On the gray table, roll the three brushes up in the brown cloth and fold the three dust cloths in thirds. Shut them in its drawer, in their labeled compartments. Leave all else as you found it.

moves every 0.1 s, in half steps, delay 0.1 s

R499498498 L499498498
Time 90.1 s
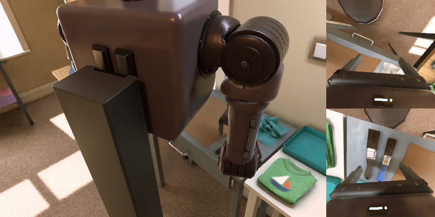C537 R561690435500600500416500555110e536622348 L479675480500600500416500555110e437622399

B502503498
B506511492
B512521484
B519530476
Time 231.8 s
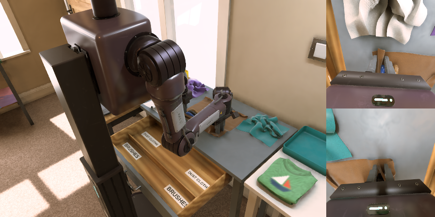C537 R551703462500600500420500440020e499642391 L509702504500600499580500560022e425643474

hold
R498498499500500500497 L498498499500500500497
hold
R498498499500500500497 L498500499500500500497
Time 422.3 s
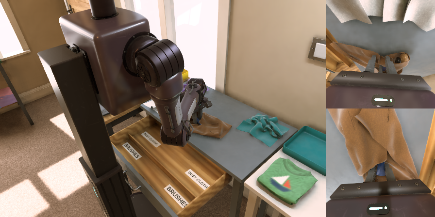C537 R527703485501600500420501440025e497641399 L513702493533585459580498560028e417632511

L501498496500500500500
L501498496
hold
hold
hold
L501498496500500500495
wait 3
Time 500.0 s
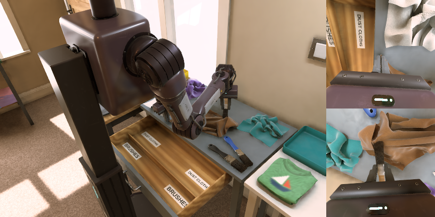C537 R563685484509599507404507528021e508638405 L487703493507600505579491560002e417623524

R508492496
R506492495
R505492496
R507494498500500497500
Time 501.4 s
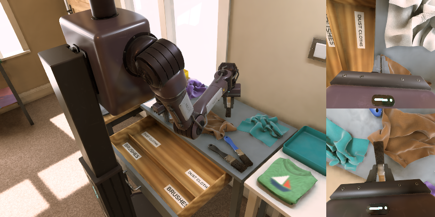C537 R566683484511599508404508528021e509638404 L487703493507600505579492560002e417623524

R498498499
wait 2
R506498466498484499500
R514498435497470498500
R518500421497466498500
R517500422496466499500
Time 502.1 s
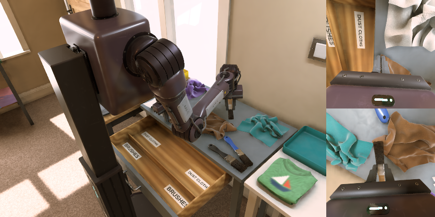C537 R568683475511599508401510514021e506640399 L487703493507600505579492560002e417623524

R517500422496466499500
R517500428494466498500
R519504436494468498500
R521510443496470499500
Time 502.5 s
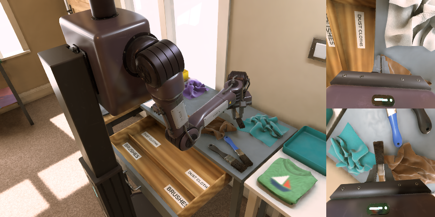C537 R572683459510599507401511487021e501641395 L487703493507600505579492560002e417623524

R520512447497470500500
R520512447496470499500
R520512447496472499500
R522512449496472499500
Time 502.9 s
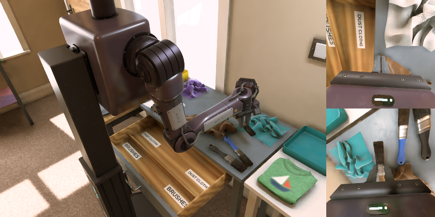C537 R577686447509599506407510464021e500642394 L487703493507600505579492560002e417623524

R522512449497472500500
R520514450496472502500
R514526465495480504500
R509538479494488505500
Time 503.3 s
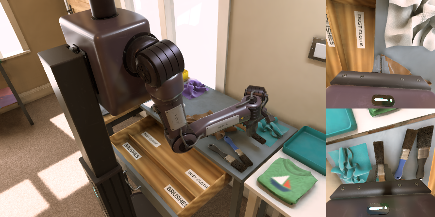C537 R581689438506600506416508447021e501641394 L487703492507600505579491560002e417623524

R505544484492492507500
R505538486494492508500
R503522492496494505500
hold
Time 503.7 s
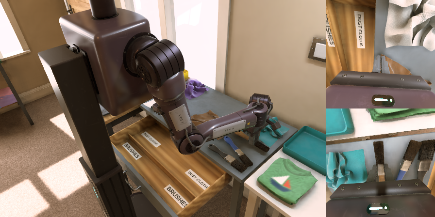C537 R583699434500600500420501440021e507641391 L487703492507600505579492560002e417623524

hold
hold
hold
hold
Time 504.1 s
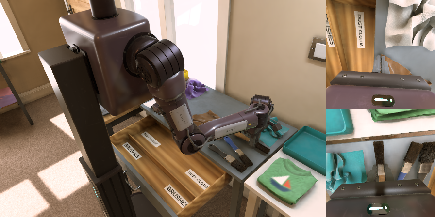C537 R583699434501600500420500439021e507641391 L487703492507600505579491560002e417623524

hold
R499498502
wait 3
R498502499
R498506499
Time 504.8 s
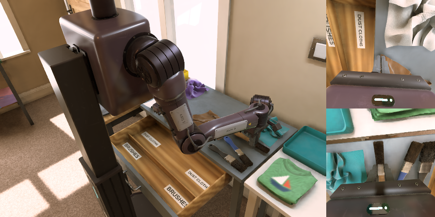C537 R583699434501600500420500439021e507641391 L487703492507600505579492560002e417623524

R498508496
R498510496
R498510499502500501500
R498510499
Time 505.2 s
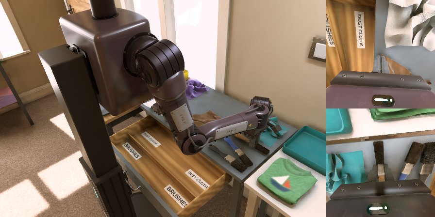C537 R583702434500600500420500439021e508640390 L487703492507600505579492560002e417623524

R498508499
hold
hold
hold
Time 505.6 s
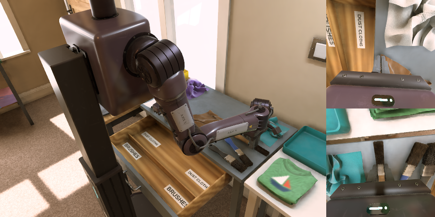C537 R583703434500600501420500439021e508640390 L487703492507600505579492560002e417623524

R498500499499502502515
R498500499499502502513
R498500499500500500500
hold
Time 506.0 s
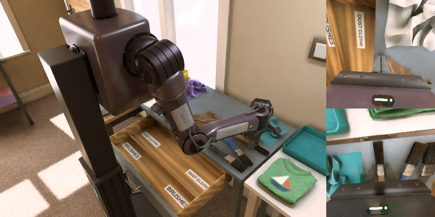C537 R583703434499600500420499440034e509640390 L487703492507600505579492560002e417623524

R498498499
hold
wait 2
R496462502504500495500
R488430506506500489500
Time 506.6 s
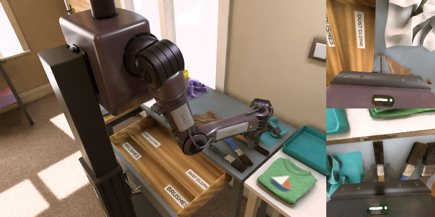C537 R583703434500600500420500440034e507641390 L487703492507600505579492560002e417623524

R464434520506500489500
R442450533506500492500
R433460542506498492500
R434464543505500494500
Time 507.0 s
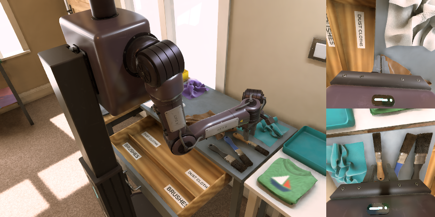C537 R576690438507600505420508440034e498642392 L487703492507600505579492560002e417623524

R441474538
R446488532
R447494530
R451494528
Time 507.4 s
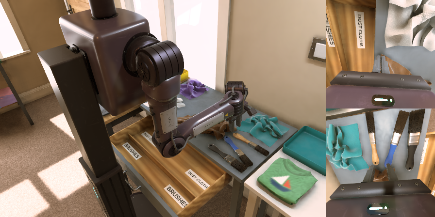C537 R562685448510599507421512440034e489642390 L487703493507600505579492560002e417623524

R468496516
hold
hold
hold
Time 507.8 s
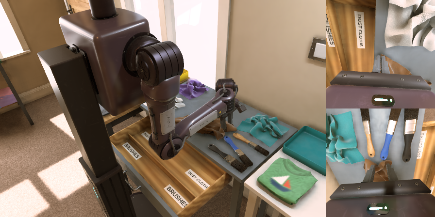C537 R556684451510599507421512440034e488642389 L487703493507600505579491560002e417623524

hold
hold
R500500497
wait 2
R500498497
hold
R498498499501498498500 L500494500501500498500
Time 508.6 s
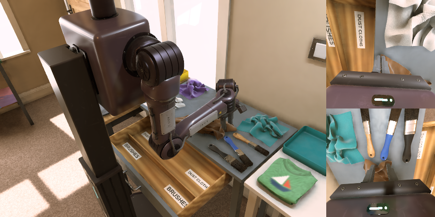C537 R557684451510599507421512440034e488642389 L487703493507600505579492560002e417623524

R494498505502494497500 L506472502505498494500
R487498513502490497500 L512450504508496489500
R485496516502490494500 L514440505510496487500e506488515
R485496516502488494500 L512440507510496487500e516478525
